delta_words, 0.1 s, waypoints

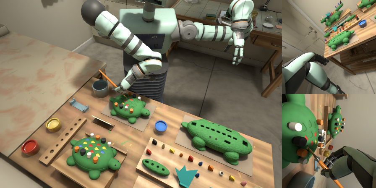R -103 517 503, -69 64 33, -43 0 -90, 8, tips 13 27 105, 20 47 105, 5 48 105. L 425 425 625, 0 100 0, -7 0 100, 81, tips 13 10 103, 18 -89 104, 3 -90 105. Base. Camera 632, 1 74 67, 100 -2 0

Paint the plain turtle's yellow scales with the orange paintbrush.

R up 2 close 8t501504500i500498500m500499499 L away 1 tipaway 0 B500500500
